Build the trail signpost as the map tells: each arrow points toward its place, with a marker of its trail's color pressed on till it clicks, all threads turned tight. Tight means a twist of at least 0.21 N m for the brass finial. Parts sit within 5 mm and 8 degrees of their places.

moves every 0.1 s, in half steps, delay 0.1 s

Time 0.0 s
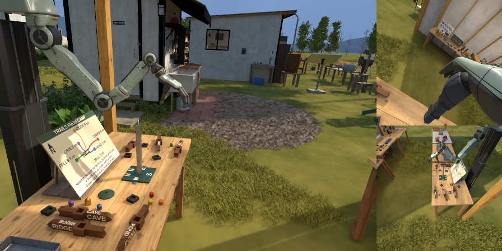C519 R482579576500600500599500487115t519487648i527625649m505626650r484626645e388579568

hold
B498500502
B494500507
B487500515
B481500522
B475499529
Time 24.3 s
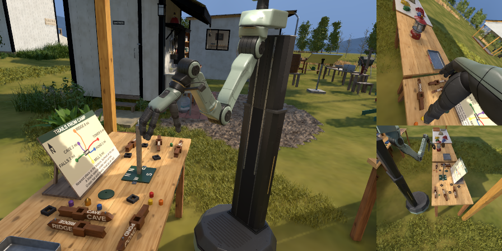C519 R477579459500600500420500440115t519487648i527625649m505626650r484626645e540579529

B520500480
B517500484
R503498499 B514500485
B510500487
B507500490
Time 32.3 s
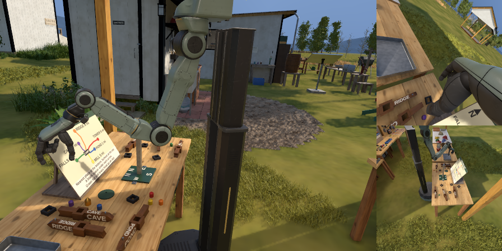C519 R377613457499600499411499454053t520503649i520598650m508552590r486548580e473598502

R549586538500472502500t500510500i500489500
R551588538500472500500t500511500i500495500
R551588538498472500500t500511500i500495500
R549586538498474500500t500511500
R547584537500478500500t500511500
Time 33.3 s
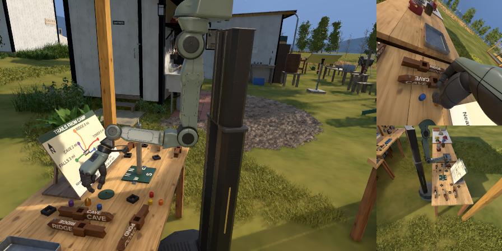C519 R403658477498600497442497419005t520536646i522569647m508552588r486549578e503603513

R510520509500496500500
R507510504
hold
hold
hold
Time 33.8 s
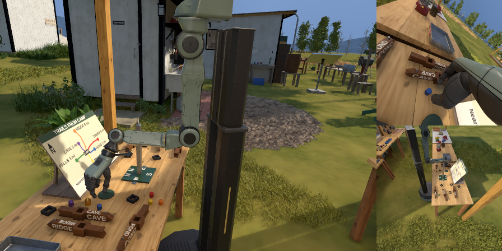C519 R406663479498600497445496417019t519530648i520583650m508552590r486548580e505603513

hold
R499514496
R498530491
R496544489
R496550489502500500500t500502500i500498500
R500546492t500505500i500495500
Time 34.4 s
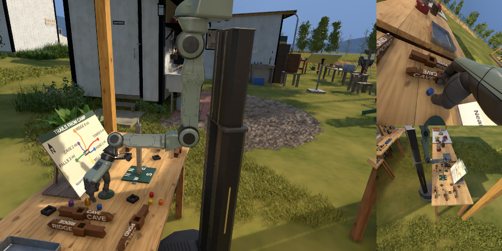C519 R405669477498600497445496417019t519530648i520583650m508552590r486548580e504603513

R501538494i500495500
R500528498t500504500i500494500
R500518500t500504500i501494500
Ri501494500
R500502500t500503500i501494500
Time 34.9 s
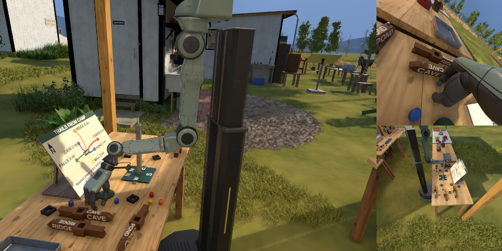C519 R405679476498600498445497417010t520535648i521576650m508552590r486548580e502603513

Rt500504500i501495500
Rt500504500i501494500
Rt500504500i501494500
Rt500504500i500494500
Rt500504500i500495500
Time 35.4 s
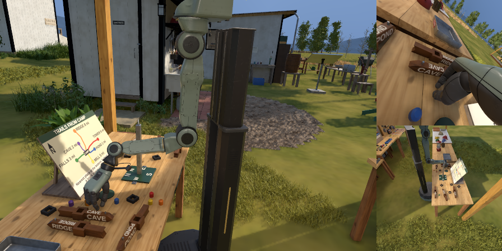C519 R405679476498600498445497417000t520541649i522567651m508552590r486548580e502603513

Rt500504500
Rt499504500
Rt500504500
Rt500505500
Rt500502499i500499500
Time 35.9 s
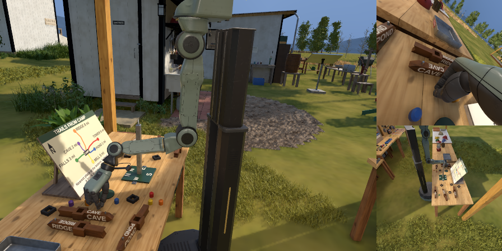C519 R405679476498600498445497417000t519545649i522561650m508552590r486548580e502603513

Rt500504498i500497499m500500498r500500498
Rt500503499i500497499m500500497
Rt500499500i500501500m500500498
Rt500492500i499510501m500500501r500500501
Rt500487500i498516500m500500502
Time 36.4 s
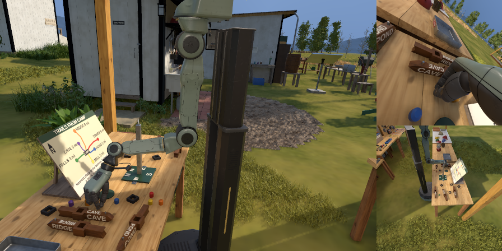C519 R405679476498600498445497417000t519546649i522563650m508552587r486548578e502603513

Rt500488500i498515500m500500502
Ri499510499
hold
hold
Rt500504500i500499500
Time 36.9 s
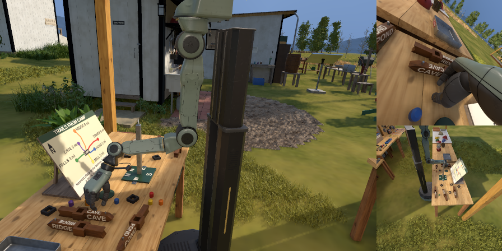C519 R405679476498600498445497417014t519533649i521579650m508552590r486548579e502603513

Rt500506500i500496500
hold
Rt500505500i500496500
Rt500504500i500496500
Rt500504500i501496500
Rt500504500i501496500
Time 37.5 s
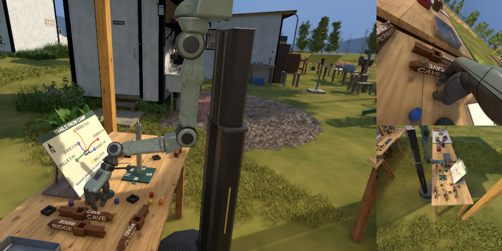C519 R405679476498600498445497417004t520540649i521575650m508552589r486548579e502603513

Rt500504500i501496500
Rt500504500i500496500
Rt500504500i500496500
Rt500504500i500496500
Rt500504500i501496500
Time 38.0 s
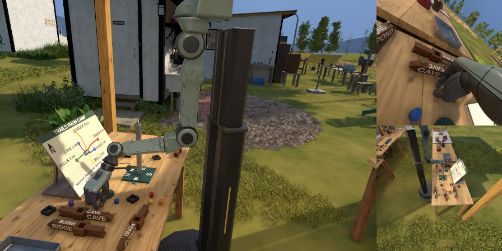C519 R405679476498600498445497417000t520546649i522568650m508552589r486548579e502603513

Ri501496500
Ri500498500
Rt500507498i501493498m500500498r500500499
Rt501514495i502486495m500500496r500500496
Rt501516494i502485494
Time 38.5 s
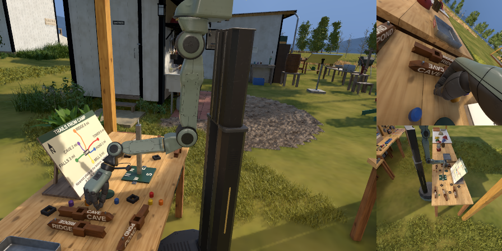C519 R405679476498600498445497417000t520550649i522564650m508552588r486548579e502603513

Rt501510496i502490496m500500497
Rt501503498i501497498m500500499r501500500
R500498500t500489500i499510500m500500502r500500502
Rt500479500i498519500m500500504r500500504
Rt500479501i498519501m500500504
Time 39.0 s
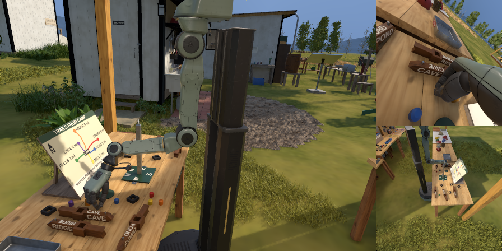C519 R405679476498600498445497417000t520546648i522568650m508552586r487548577e502603513

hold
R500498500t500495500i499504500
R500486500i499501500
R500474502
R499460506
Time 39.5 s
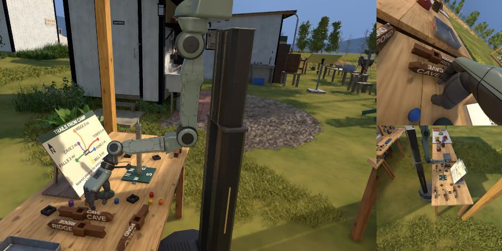C519 R405677476498600498445497417021t520528648i520584650m508552589r487548579e502603513

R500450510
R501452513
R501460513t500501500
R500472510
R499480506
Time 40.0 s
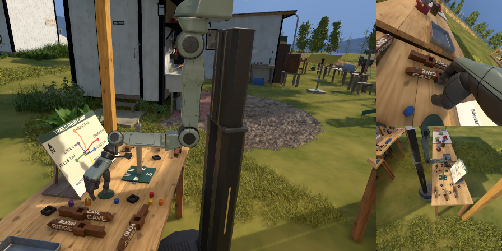C519 R405665479498600498445497417021t520529648i520584650m508552589r487548579e505603513

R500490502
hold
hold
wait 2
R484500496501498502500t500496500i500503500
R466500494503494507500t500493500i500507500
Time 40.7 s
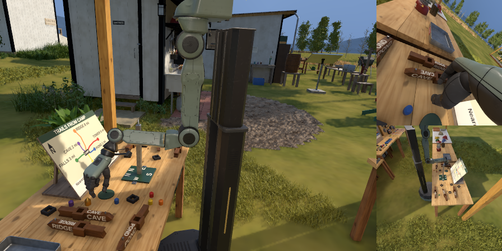C519 R405663479498600498445497417020t520529648i520584650m508552589r487548579e505603513

R447500490504492509500t500490500i500510500
R431502488506490510500t500492500i499508500
R415502485507488512500
R406500480509488516500
R403500478508490518500
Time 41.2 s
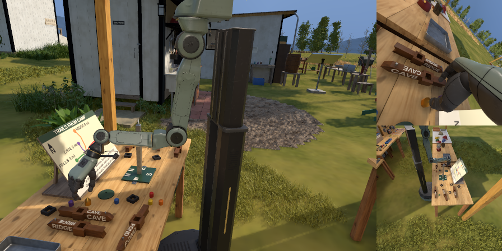C519 R386663476488599503453497412036t519519648i519595650m508552589r487548579e490602512

R405500478508492520500
R412500480508494520500i500499499
R424500484507494516500
R437500488505494513500
R449500488504494511500
